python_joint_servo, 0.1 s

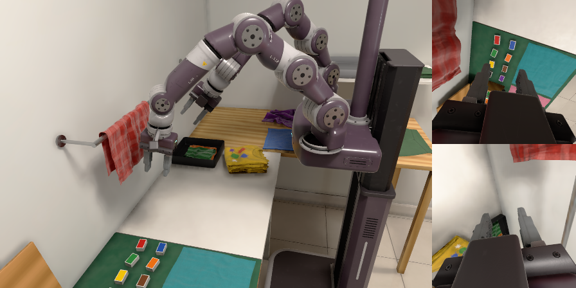R joints -47 30 8 91 -56 35 0, 505 128 1148, 64 -2 -77, 77 -1 64, 47. L joints 24 39 1 90 6 39 -114, 526 377 1081, 20 1 -98, -98 -8 -20, 47. Torso joints 800. Base. Camera 128 1053 1565, 26 -84 -48, -96 -27 -5
right.servo_j([-0.815, 0.528, 0.133, 1.590, -0.969, 0.615, -0.004])
right.gripper.move(0.047)
left.servo_j([0.415, 0.673, 0.015, 1.576, 0.113, 0.686, -1.985])
left.gripper.move(0.047)
torso.move(0.800)
base.move(0.000, 0.000, 0.000)

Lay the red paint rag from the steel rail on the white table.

right.servo_j([-0.821, 0.533, 0.127, 1.572, -0.977, 0.626, 0.000])
left.servo_j([0.430, 0.630, 0.020, 1.610, 0.163, 0.647, -2.046])
